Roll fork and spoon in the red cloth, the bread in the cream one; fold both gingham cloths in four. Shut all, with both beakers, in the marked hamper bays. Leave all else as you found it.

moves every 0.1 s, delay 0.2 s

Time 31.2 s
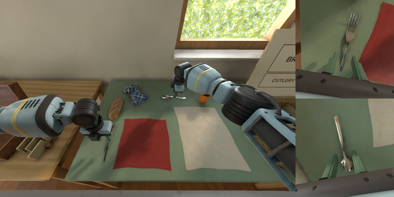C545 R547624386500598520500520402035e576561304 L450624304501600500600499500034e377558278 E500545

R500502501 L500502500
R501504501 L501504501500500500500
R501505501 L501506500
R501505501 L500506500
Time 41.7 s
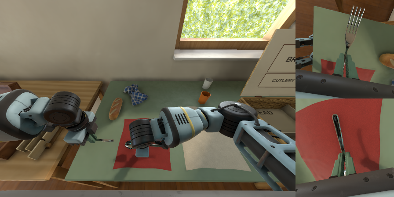C545 R495631299500598520500520402006e572575301 L442612298500600500501500600007e370555270 E500545

hold
R500500500
R500502500
R500503500
R500504500e499498501
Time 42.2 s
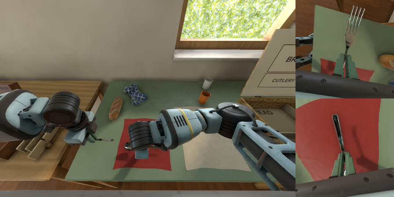C545 R495632298500598520500520402006e572576301 L442612298500600500500500600007e370555270 E500545

R500505501500499499500
R500505501
R500504500500500500500
R500504499
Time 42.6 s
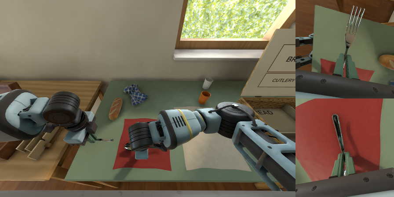C545 R495634298500598520501520402006e571575301 L442612298500600500500500600007e370555270 E500545

R500503500500500500505
hold
hold
hold
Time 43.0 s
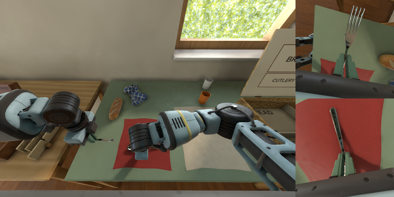C545 R495635298500598520501520402005e571576301 L442612298500600500500500600007e370555270 E500545

hold
hold
R500500500500500500514
hold
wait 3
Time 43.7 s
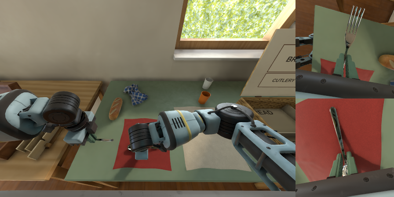C545 R495635298500598520501520402019e571576301 L442612298500600500500500600007e370555270 E500545

hold
R501490500
R501480500
R505473499
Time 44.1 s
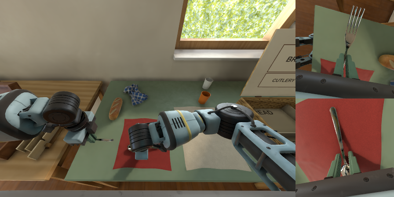C545 R495635298500598520501520402019e571576301 L442612298500600500500500600007e370555270 E500545

R512473496499500500500
R523480492497500500500
R534490488496500500500
R539494487496500500500
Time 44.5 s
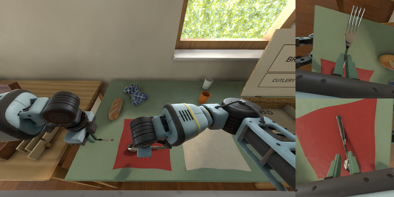C545 R498624297500598519501519402019e574571302 L442612298500600500500500600007e370555270 E500545

R540494487495501500500
R540494487495501500500
R539495487495500500500e541492485
R539495487495500500500
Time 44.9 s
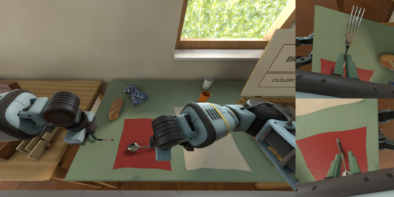C545 R515621292500599512500512401019e590570299 L442612298500600500500500600007e370555270 E500545

R539494488495500499500
R540494487495500499500
R538495487496500500500
R532496489496500500500
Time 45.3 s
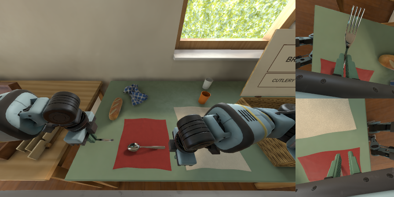C545 R532618287500600505500505400019e607567291 L442612298500600500500500600007e370555270 E500545

R524496492497500500500
R513498496
hold
hold
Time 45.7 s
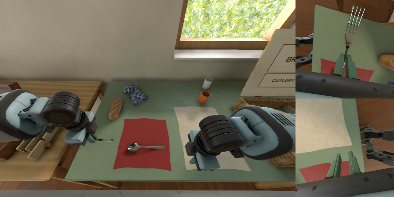C545 R545617283499600501500501400019e622564281 L442612298500600500500500600007e370555270 E500545

hold
L510501500
L521504500
L531507500e523504527
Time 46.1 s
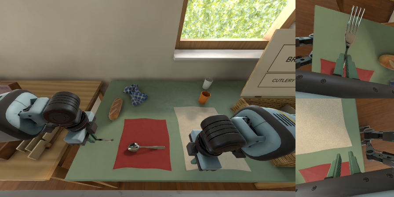C545 R545617283500600501500501400019e623564280 L443612298500600500500500600007e370555270 E500545

L537508500
L541508500500500500500
L541508500
L541509500
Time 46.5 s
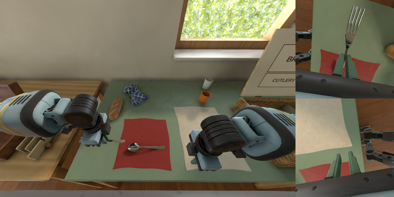C545 R545616283500600501500501400019e623564280 L457614298500600500500500600007e379557280 E500545

L541508500
L542508500e540506522
L542509500
L541510500
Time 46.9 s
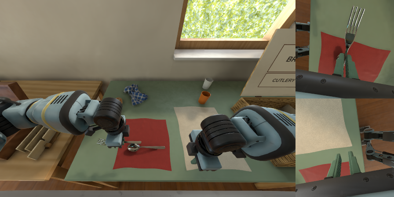C545 R545616283500600501500501400019e623564280 L475618298500600500500500600007e395562292 E500545

L538512500
L531512500
L522511500
L511506500500500500500
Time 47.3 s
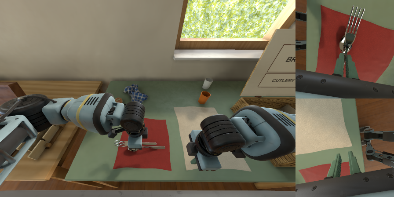C545 R545617283500600500500500400019e623564280 L492623298500600500500500600007e413565299 E500545

hold
L500500500
hold
hold
L501501500
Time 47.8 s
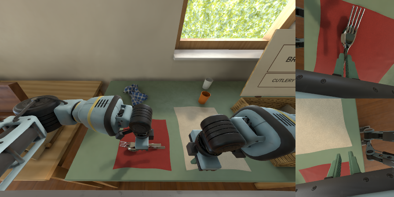C545 R545617283500600501500501400019e623564280 L496625298500600500500500600007e419568301 E500545

L502501500
L503502500
L503503500
L504504499
L504504499
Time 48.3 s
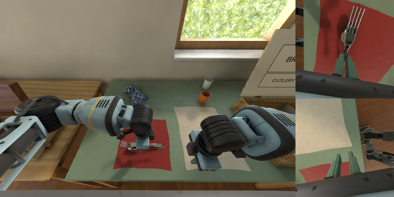C545 R545617283500600501500501400019e623564280 L497626298500600500500500600007e419568301 E500545

L504503500
L504503500501501500500
L504503499
L504504499
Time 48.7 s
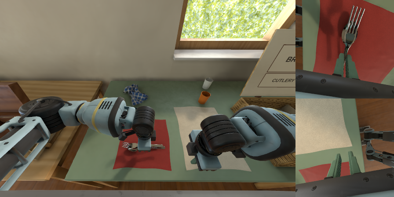C545 R545617283500600501500501400019e623564280 L498627298500600499500501600007e421569301 E500545

L502504500
L501505500
L500505500
L500505500
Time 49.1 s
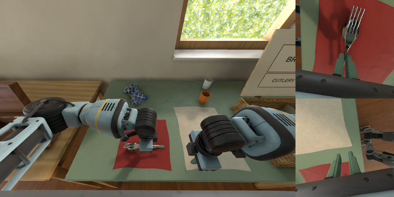C545 R545617283500600501500501400019e623564280 L500629298500600500500500600007e423570301 E500545

L500505500
L500505500
L500504500
L499503500
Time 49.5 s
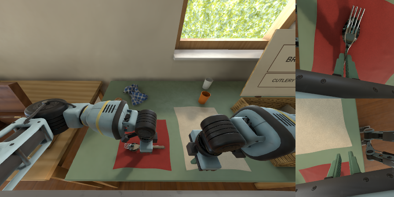C545 R545617283500600501500501400019e623564280 L500631298500600500500500600007e423571300 E500545

L500500500
L500499500
hold
hold
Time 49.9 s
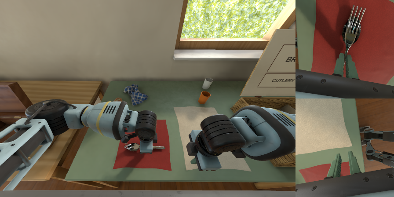C545 R545617283500600501500501400019e623564280 L500632298500600500500500600007e423572300 E500545

hold
hold
L499500500500500500513
hold
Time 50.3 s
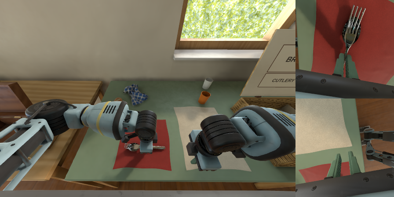C545 R545617283500600501500501400019e623564280 L500632298500600500500500600007e423572300 E500545

L500500500
hold
hold
hold
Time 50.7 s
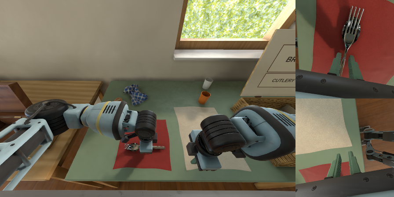C545 R545617283500600501500501400019e623564280 L500632298500600500500500600020e423572300 E500545

hold
hold
R496502499500500500510 L500492500500500500510
R491504498 L500484500
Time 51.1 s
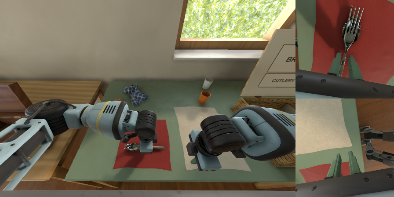C545 R545617283500600501500501400019e623564280 L500632298500600500500500600020e423572300 E500545

R487506498 L498477499
R484508498 L494476496
R483510497499500500500 L485485491
R483511498 L476496485
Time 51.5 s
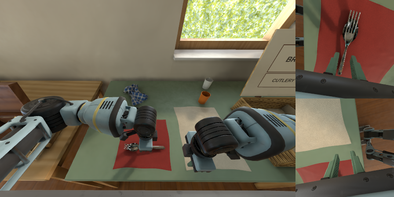C545 R542618282500600501500501400029e619566282 L500626298500600500500500600030e422569301 E500545

R483511498 L471501483499499500500
R483511498 L470501483
R484511499 L471501482
R484511499 L471501482
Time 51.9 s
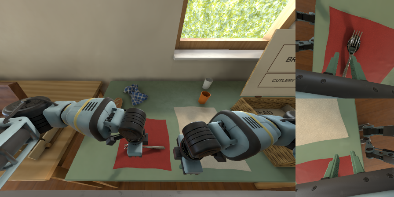C545 R533623281500600500500500400029e612570287 L489622291500600500500500600030e413568299 E500545

R484510498 L471501483e472496488
R483510499 L472503483
R483511499 L480512487
R484511498 L488522491
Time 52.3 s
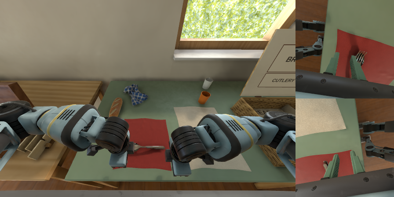C545 R526628280500600500500500400029e604575291 L476623284500600500500500600030e401567294 E500545

R487509499 L494523495
R490506500 L496519497
R495503499 L499511498
hold
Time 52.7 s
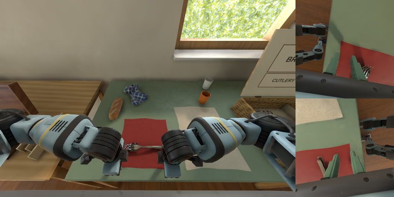C545 R520632280500600500500500400029e597579293 L471631280500600500500500600030e395571289 E500545

R500500500
hold
hold
R500502500 L499501501
R500504501 L499503501
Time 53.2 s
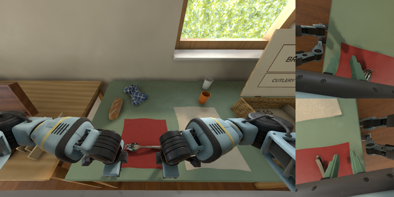C545 R519633280500600500500500400029e596579293 L471633280500600500500500600030e395573289 E500545

R501505501 L500505501
R501505501 L500506501
R501505501 L500505501
R500504500 L499504501
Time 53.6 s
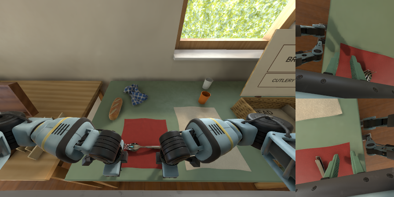C545 R519634280500600500500500400029e596580293 L471634280500600500500500600030e394573288 E500545

R500502500501500500500
hold
hold
hold
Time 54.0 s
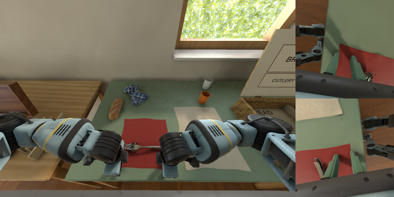C545 R519636280500600500500500400029e596581292 L471635281500600500500500600030e394574288 E500545

R500501500 L500502500
R500502500
R500503500
R500503500
R500504500
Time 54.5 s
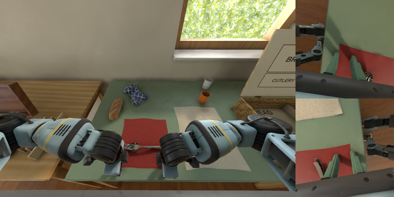C545 R519636280500600501500501400029e596581292 L471635281500600500500500600030e394574288 E500545

R500503500500500500496 L500503500500500500495
hold
hold
R500503501500500499497 L499502500
R500502501
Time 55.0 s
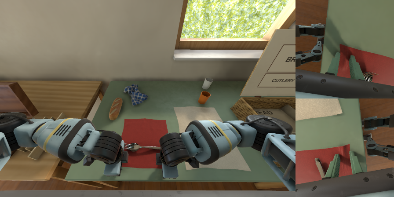C545 R519636280500600500500500400025e596581292 L471636281500600500500500600025e394574288 E500545

R500502501500500500500
R500502501500500500497 L500502500500500501495
hold
R500503500
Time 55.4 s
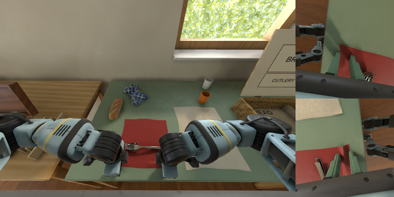C545 R519636280500600500500500400020e596581292 L471635281500600500500500600025e394574288 E500545

hold
R500503500500500500495 L499503500500500500495
hold
R500502501500500500495 L499502500500500500495
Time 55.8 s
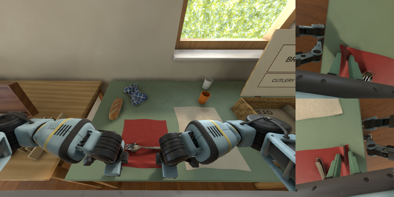C545 R519636280500600500500500400015e596581292 L471635281500600500500500600015e395574288 E500545

hold
hold
R500503500 L499503500499500500497
hold
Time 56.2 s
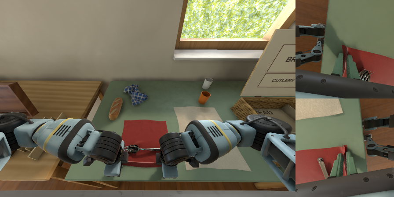C545 R519636280500600500501500400010e596581292 L471635281500600500500500600010e394574288 E500545

L499502500500500501504
hold
R500502500 L500503500
hold
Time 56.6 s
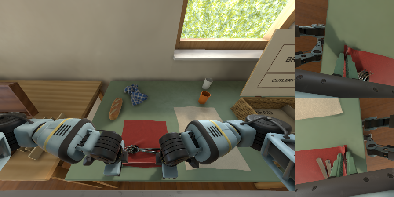C545 R519636280500600500501500400010e596581292 L471635281500600500500500600010e394574288 E500545

hold
L500502500
R500503501
hold
hold
R500502500 L500503500
hold
hold
R500503500 L500502500
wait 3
L500503500
hold
hold
L500502500
R500502500
hold
hold
R500503500 L500503500
hold
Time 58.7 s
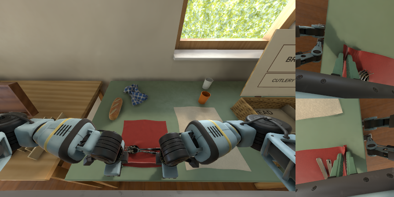C545 R519636280500600501501501400010e596581292 L471635281500600500500500600010e395574288 E500545

hold
L500502500
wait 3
R500502500 L500503500
hold
hold
R500503500 L500502500
hold
hold
L500503500
hold
hold
L500502500
hold
hold
R500502500
L500503500
hold
R500503500500500500497 L500502500500500500497
hold
hold
L499503500
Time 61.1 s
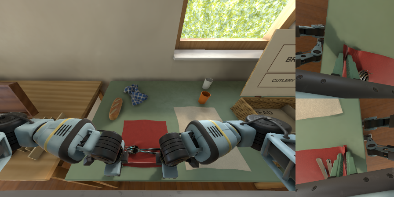C545 R519636280500600501501501400007e596581292 L471635281500600500500500600005e395574288 E500545

L499503500500500500495
hold
hold
L500502499
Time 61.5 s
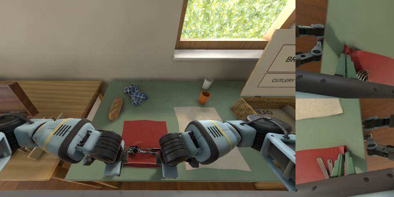C545 R519636280500600501501501400005e596581292 L471635281500600501500499600002e394574288 E500545

hold
R501502500
hold
R500503500500500500495 L499503500
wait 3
L500502500
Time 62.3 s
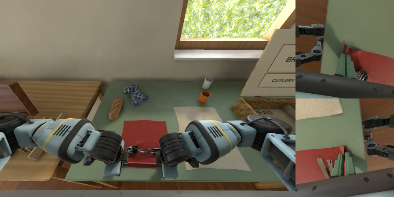C545 R519636280500600501501501400005e596581292 L471635281500600501500499600001e394574288 E500545

hold
hold
L499503500
R501502500
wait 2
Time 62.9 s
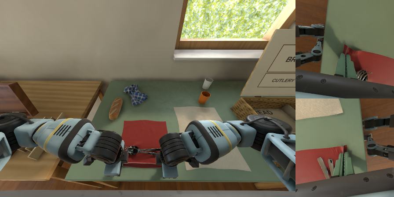C545 R519636280500600501501501400002e596581292 L471635281500600501500499600001e394574288 E500545

hold
R500499501498501499500 L500499500498499500500
R500496502496501499500 L500495501496499500500
R500491504494500500500 L500490503495500500500
R500489505493500500500 L500487504494500500500
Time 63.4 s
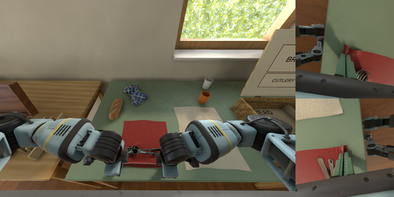C545 R519636280500600500500500400002e596581292 L471635281500600500500500600001e394574288 E500545

R500489507492500500500 L500488505492499500500
R500490509491500500500 L500490508490499500500
R500491510490500500500 L500491510490500500500
R500492510490500500500 L500492510490500500500
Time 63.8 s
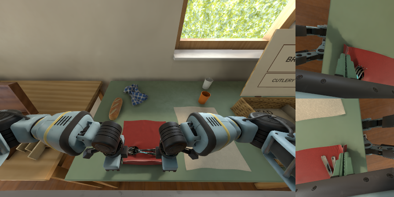C545 R519632282500599490500490401002e596579293 L471631282500600490499510600001e394571289 E500545

R500493510490500500500 L500493509490500500500
R500495510490500500500 L500494510490500500500
R500497510490500500500 L500496511491500500500
R500497511491501500500 L500498511491500500500
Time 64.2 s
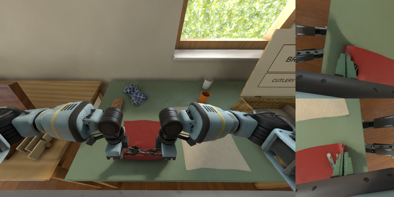C545 R519628287500597475500475403002e596577294 L471627286500597475499525597001e394569290 E500545

R500497511491500500500 L500498511490500500500
R500498511490500500500 L500498511490500500500
R500500511490500500500 L499500511490500500500
R500502511491500500500 L499502511491500500500
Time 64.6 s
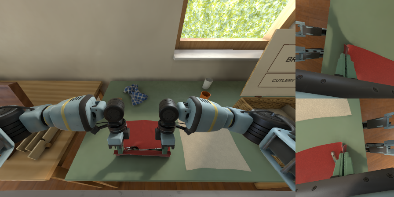C545 R519627291501592461500461408002e595577295 L471625291500592461499539592001e397569291 E500545

R500503511491500500500 L500504511491500500500
R501505511491500500500 L500505511491500500500
R501506511490500500500 L500506511490500500500
R500505511491500500500 L499505511491500500500
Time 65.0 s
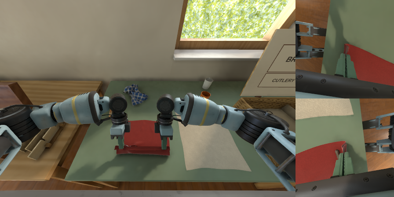C545 R519627295500587450500450413002e591578295 L471625295500587450499550587001e401571293 E500545

R500504509493500500500 L499505509493500500500
R500503506494500500500 L500503506495500500500
R500502503 L500502503497500501500
R500501501
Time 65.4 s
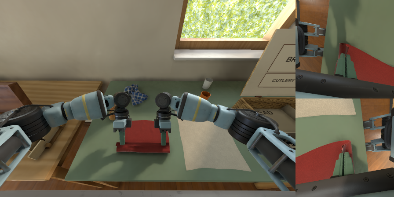C545 R519629301500578438500438422002e586580296 L471628301501578438500562578001e406573294 E500545

hold
hold
hold
hold
